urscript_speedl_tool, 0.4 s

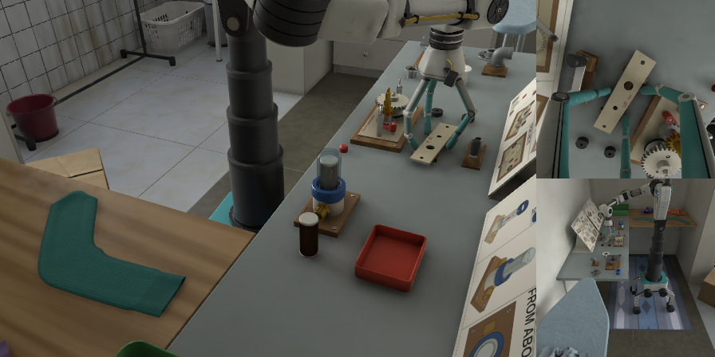R 316 539 919, 0 100 0, -82 0 58, 65, tips 0 -39 199, 34 19 199, -33 19 199. Base. Camera 1377, -3 56 83, 100 5 0

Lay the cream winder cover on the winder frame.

speedl(in_tool([0.000, 0.000, 0.000, 0.00, 0.00, 0.00]), a=5)
rq_move(173)
set_thumb([0.000, 0.014, 0.001])
set_index([-0.011, -0.005, 0.000])
set_middle([0.011, -0.005, 0.000])
set_base([0.000, 0.000, 0.000])
